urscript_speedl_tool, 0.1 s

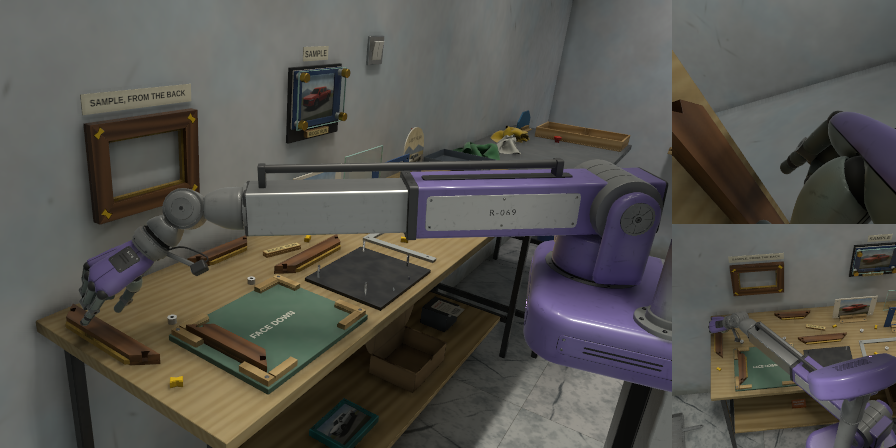R -366 521 836, -41 88 23, -57 -5 -82, 27, tips 15 16 122, 15 79 123, 6 37 87, -8 32 79, -18 32 71. Base. Camera 578, 2 37 93, 100 -6 0

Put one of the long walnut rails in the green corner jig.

speedl(in_tool([0.027, -0.004, 0.039, 0.00, 0.00, 0.00]), a=5)
rq_move(183)
set_thumb([0.000, 0.000, 0.000])
set_index([0.000, 0.000, 0.000])
set_middle([0.000, 0.000, 0.000])
set_ring([0.000, 0.000, 0.000])
set_little([0.000, 0.000, 0.000])
set_base([0.000, 0.000, 0.00])
